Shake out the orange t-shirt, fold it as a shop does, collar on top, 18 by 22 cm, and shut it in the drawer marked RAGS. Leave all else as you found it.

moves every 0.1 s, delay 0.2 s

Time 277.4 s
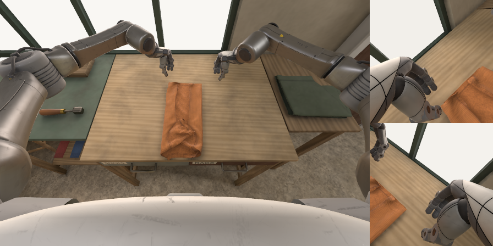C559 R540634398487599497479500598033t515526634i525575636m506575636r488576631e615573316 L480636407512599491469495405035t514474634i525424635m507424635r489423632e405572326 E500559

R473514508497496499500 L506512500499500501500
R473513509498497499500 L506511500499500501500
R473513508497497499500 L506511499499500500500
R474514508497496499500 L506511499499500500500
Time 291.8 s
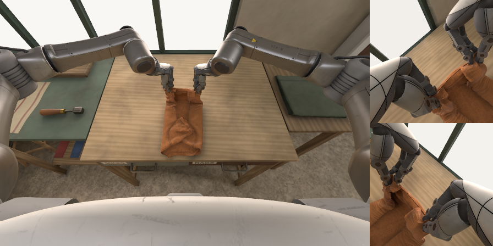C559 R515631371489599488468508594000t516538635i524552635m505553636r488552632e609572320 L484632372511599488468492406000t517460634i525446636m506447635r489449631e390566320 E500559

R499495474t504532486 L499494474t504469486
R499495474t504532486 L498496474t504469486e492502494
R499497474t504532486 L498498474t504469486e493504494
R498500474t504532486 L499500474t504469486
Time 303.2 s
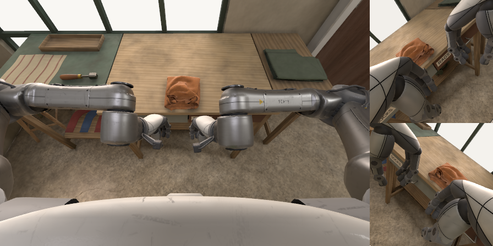C559 R512633310489599488469508595026t515529634i525572636m506572636r488573632e610587314 L481633312511599487468491406026t515471634i525428635m506428635r489428631e381578309 E500559

R500525499e501523498 L500525499e499523498
R500525500e502523498 L500525500e499523499
R500522499e501522500 L500522499e500522500
R500516499e500519502 L500516499e500519502
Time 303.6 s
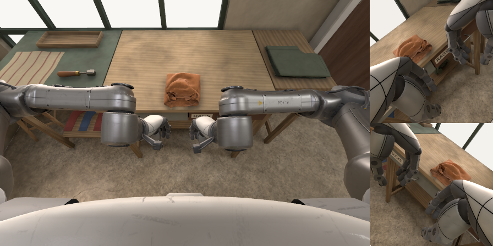C559 R512634310489599488469509595026t515529634i525572636m506572636r488573632e610587314 L481634312511599487468491406026t515471634i525428635m506428635r489428631e381578309 E500559

R500508499e500511502 L501508499
L501501499
hold
hold
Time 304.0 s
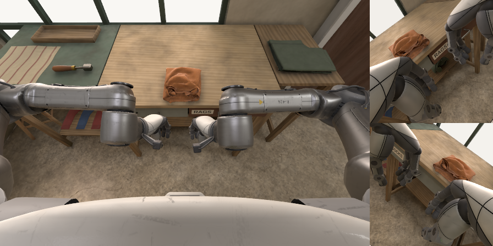C559 R512633310489599488469508595026t515529634i525572636m506572636r488573632e610587314 L481633312511599487468491406026t515471634i525428635m506428635r489428631e381577309 E500559

L500500499
R501499500
R506500503502501501500
R513501508504502502500
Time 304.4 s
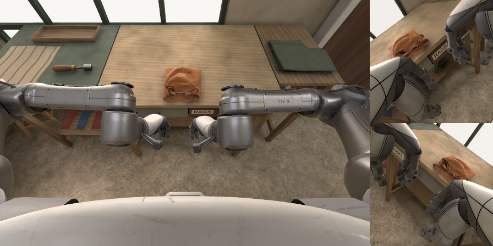C559 R512633310489599488469508595026t515529634i525572636m506572636r488573632e610587314 L481633312511599487468491406026t515471634i525428635m506428635r489428631e381578309 E500559

R523503513506503503500
R529504518508503504500
R533505521509504504500
R533504522509504505500
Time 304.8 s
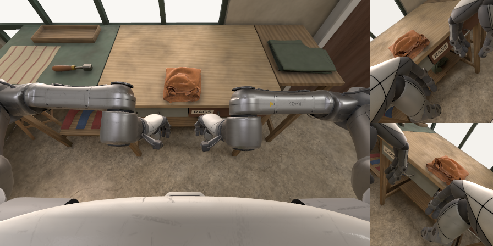C559 R518634315486599494471502596026t515529634i525572636m506572636r488573632e617585310 L481633312511599487468491406026t515471634i525428635m506428635r489428631e381578309 E500559

R533504522509504505500
R532505521510504504500
R530506519509504504500
R526506518508504504500e521503464
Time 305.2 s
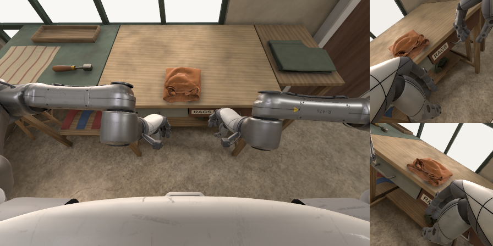C559 R533636326479597509478486596026t515529634i525572636m506572636r488573632e636577293 L481633312511599487468491406026t515471634i525428635m506428635r489428631e381578309 E500559

R523508518508503504500e516530447
R522510517508503504500e508554431
R523513517509505503500e498563426
R523517518510506503500e484568424
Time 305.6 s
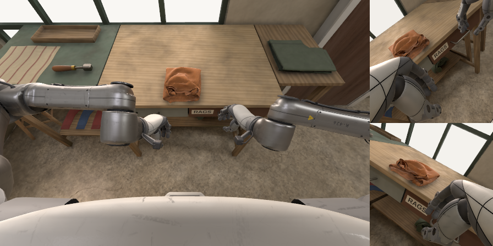C559 R542639334475595519482476595026t515529634i525572636m506572636r488573632e643580280 L481633312511599487468491406026t515471634i525428635m506428635r489428631e381577309 E500559

R523521520510506503500e473566428
R524524521511506504500e466558437
R523524521511506504500e466546451
R519520517509506503500e471533467
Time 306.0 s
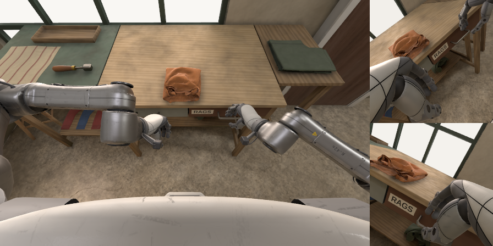C559 R551646343472590532490464593026t515529634i525572636m506572636r488573632e638605251 L481633312511599487468491406026t515471634i525428635m506428635r489428631e381578309 E500559

R514515512507505502500e478522480
R506507506e487513490
Re493506497
R499499500
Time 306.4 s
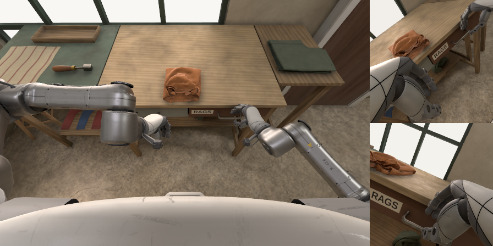C559 R559654350471585544497453588026t515529634i525572636m506572636r488573632e628618236 L481633312511599487468491406026t515471634i525428635m506428635r489428631e381578309 E500559

hold
hold
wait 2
R498499500
hold
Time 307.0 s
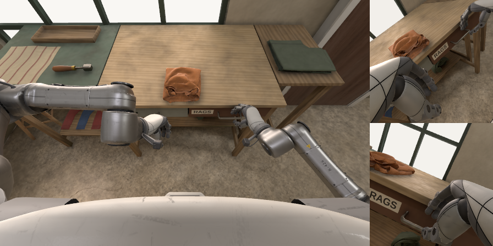C559 R559654350471585545498453588026t515529634i525572636m506572636r488573632e627620235 L481633312511599487468491406026t515471634i525428635m506428635r489428631e381578309 E500559

hold
R500499499
hold
R499500499
R499502500
R498503501
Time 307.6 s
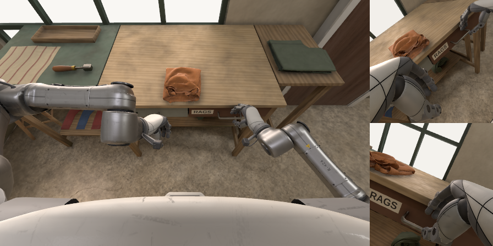C559 R558654350471585545498453588026t515529634i525572636m506572636r488573632e626620235 L481633312511599487468491406026t515471634i525428635m506428635r489428631e381578309 E500559

R498504502e495505502
R497504502e494506501
R497504501e494506501
R497504501e495504501
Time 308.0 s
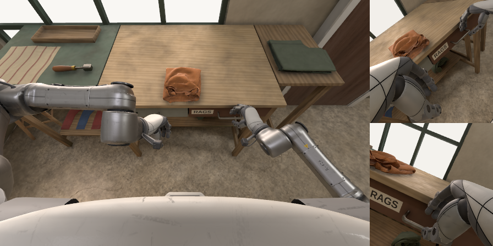C559 R558655351472585545498453588026t515529634i525572636m506572636r488573632e625621236 L481633312511599487468491406026t515471634i525428635m506428635r489428631e381578309 E500559

R498505501e496504502
R498504501e496504502
R498504501e495504502
R498504502e495503502
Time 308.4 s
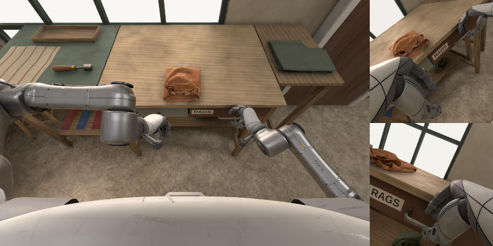C559 R557658352471585545498453588026t515529634i525572636m506572636r488573632e623623236 L481633312511599487468491406026t515471634i525428635m506428635r489428631e381578309 E500559

R498505502e495504502
R497505501e496504502
R497504501e496504502
R498504501e496503502
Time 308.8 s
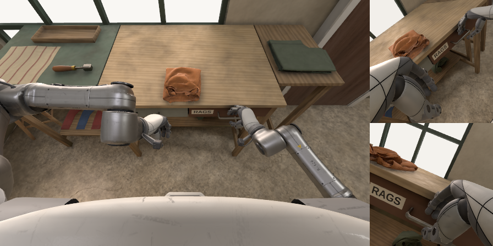C559 R556660353472585545498453588026t515529634i525572636m506572636r488573632e621625236 L481633312511599487468491406026t515471634i525428635m506428635r489428631e381578309 E500559

R498504501e496503502
R498505502e496503503
R497506503m500501500e496503504
R498506503e496503505
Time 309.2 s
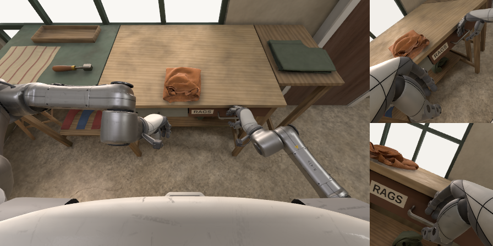C559 R555662353471585545498452588026t515529634i525572636m506571636r488573632e619626236 L481633312511599487468491406026t515471634i525428635m506428635r489428631e381578310 E500559

R500498500m500502500e502499502
Rm500503500e505496504
hold
Rm500504500
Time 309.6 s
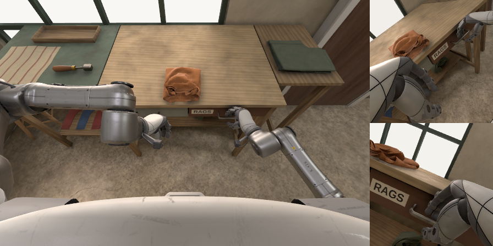C559 R555663354472584546498452588026t515529634i525572636m506570635r488573632e618627236 L481633313511599487468491406026t515471634i525428635m506428635r489428631e381578310 E500559

hold
hold
R500499501m500505501
R500501500499499500500
R500503499m500506501
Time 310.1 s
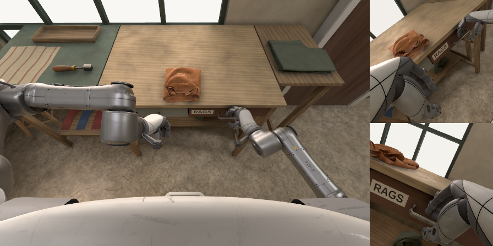C559 R555663353472585545498452588025t515529634i525572636m506570635r488573632e618626236 L481633312511599487468491406026t515471634i525428635m506428635r489428631e381578309 E500559

R500505500
R499506501
R499505501498499500500m500502500
Rm500501500
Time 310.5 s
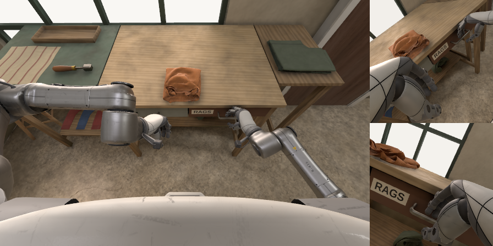C559 R555664353471584545498452588027t515529634i525572636m507574635r488573632e619626236 L481633312511599487468491406026t515471634i525428635m506428635r489428631e381578310 E500559

hold
Rm500500501
Ri500498499m500502500r500499500
Rt501504500m500497500r500495500
Rt501505500i500499500m500494500r500494500
Rt501505500i499500500m499500500r500499499
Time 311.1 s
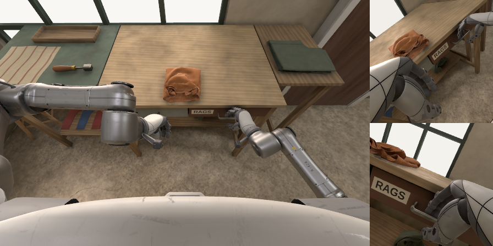C559 R555665353471585545497453588027t515529634i525572636m507573636r488573632e619626236 L481633313511599487468491406026t515471634i525428635m506428635r489428631e381578310 E500559

Rt501504500i500501500
Rt501504500m500502499
Rt501504500
R500500500499500500500t501504500r501500500
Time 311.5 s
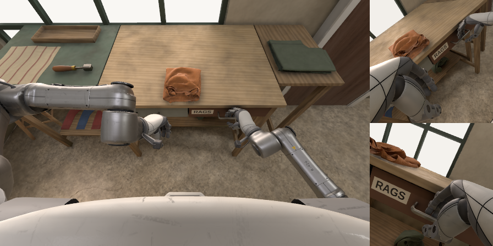C559 R555665353471585544497453588020t516535634i525572635m507571636r488571631e619626236 L481633312511599487468491406026t515471634i525428635m506428635r489428631e381578309 E500559

Rt501504500
hold
Rt501503500
Rt500503500
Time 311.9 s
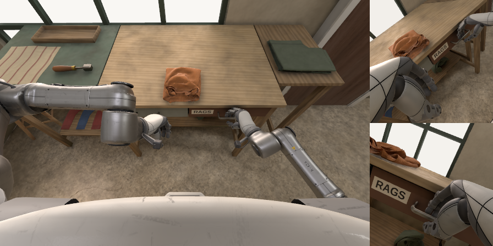C559 R555665353471585545497453588016t517540634i525573635m507572636r489572631e619626236 L481633312511599487468491406026t515471634i525428635m506428635r489428631e381578309 E500559

Rt500503500
Rt500503500
Rt500501499i499498499m499498499
Rt501510496i499493499m499496499r500498500
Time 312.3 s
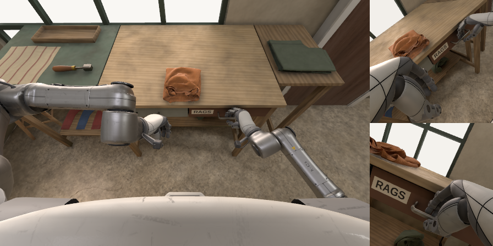C559 R555665353471585544497453588012t518545634i525573635m507572636r489572631e619626236 L481633312511599487468491406026t515471634i525428635m506428635r489428631e381578309 E500559

Rt502519491i499487497m499493498r500497499
Rt502523488i499485495m500491496r500496499
Rt501519490i498486495r500496499
Rt501518491i498486495m500491496
Rt501516492r500496499
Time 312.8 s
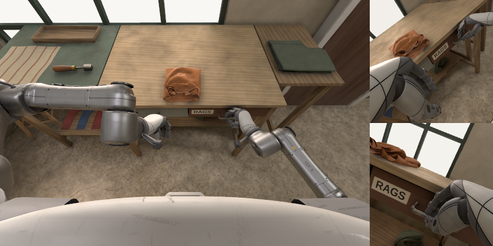C559 R555665353471585544497453588002t519552631i525569635m507570635r489571631e619626236 L481633312511599487468491406026t515471634i525428635m506428635r489428631e381578309 E500559

Rt500512494i499491497r500495499
Rt500513494i499490497m499491497
Rt500514493
Rt500514493r500495498
Rt500514493
Rt500514493
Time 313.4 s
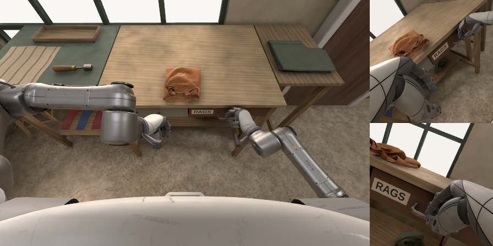C559 R555664353471585544497453588000t519554630i525566634m506569635r489569631e619626237 L481633312511599487468491406026t515471634i525428635m506428635r489428631e381578310 E500559

Rt500514493
Rt499514493m500491496
Rt499514493
Rt499514493
Rt499509496i499495498m500496498r500499500
Rt497484503i500500501m499500500r500499500
Ri500499500m500499500r500499500
Rt497483503m500499500
Rt497483501
Rt498485501
Rt499491501
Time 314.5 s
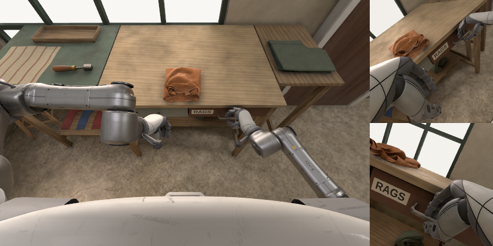C559 R555664353471585545497453588013t517539633i525567634m507570635r489570631e619626237 L481633312511599487468491406026t515471634i525428635m506428635r489428631e381578310 E500559

Rt500498500
Rt500501500
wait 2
R500504499
R500506498
R500507497498501499500e495505498
